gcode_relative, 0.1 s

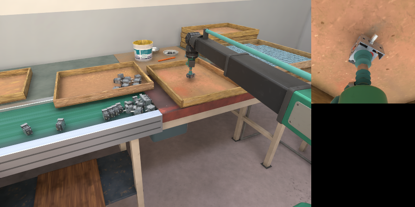R 849 585 59, 2 2 -100, 31 -95 -1, 0. Camera -190 360 492, 79 34 -51, 38 -92 -2

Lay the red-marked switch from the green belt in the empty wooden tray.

G91 G1 X0.2 Y0.0 Z-5.8 A-0.2 B0.2 C0.1 S0.0
